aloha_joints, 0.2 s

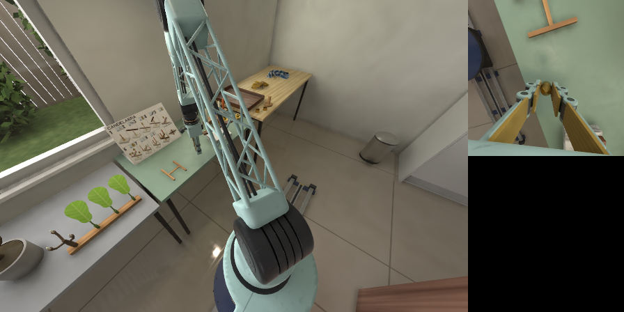R joints 26 50 106 0 23 -92, 710 -334 829, 0 0 -100, 91 -42 0, 26. Torso joints 172. Base. Camera 28 146 1602, 41 -55 -73, -80 -60 0
[0.457, 0.877, 1.856, 0.005, 0.406, -1.597, 0.15, 0.172, 0.000, 0.000, 0.000]

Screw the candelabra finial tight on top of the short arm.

[0.496, 0.854, 1.801, 0.006, 0.484, -1.785, 0.00, 0.172, 0.000, 0.000, 0.000]
